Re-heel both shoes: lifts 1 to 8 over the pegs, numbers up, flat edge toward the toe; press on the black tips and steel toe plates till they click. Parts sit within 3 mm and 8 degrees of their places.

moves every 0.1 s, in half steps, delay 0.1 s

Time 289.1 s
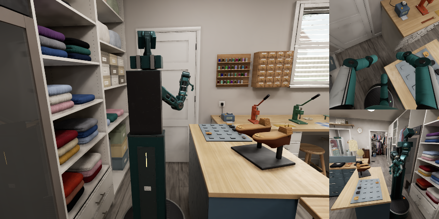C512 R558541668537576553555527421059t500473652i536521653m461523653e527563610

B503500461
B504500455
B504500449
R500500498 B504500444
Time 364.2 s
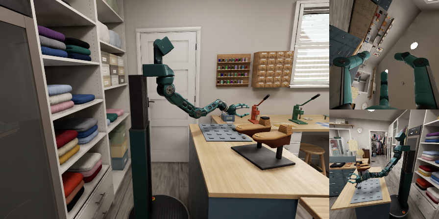C512 R676574609597486481487401508064t500453653i532518653m468519653e562577588

R499508545435464509500
R493514542435464507500
R490518539435464507500
R487524534435464509500
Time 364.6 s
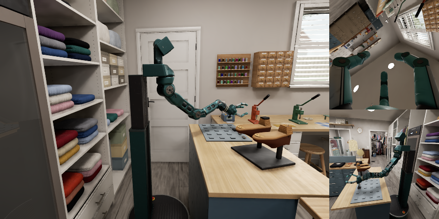C512 R676575618599490510486411544064t500453653i532518653m468519653e560579587

R486530530435466509500
R483534523435466509500
R480538516435468509500
R480540510433468509500
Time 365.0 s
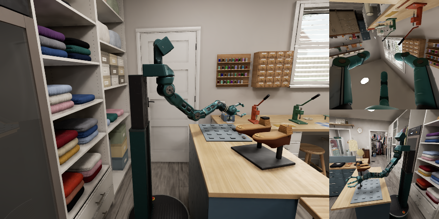C512 R673582626592510539473443578064t500453653i532518653m468519653e559581586

R477542503433468509500
R476540495433470509500
R476540487433472509500
R475542481433472509500
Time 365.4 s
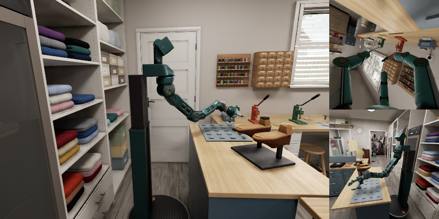C512 R669590628582533547459477588064t500453653i532518653m468519653e558583585

R475540474431472510500
R476536467431474510500
R479530461431474508500
R479526455431474510500
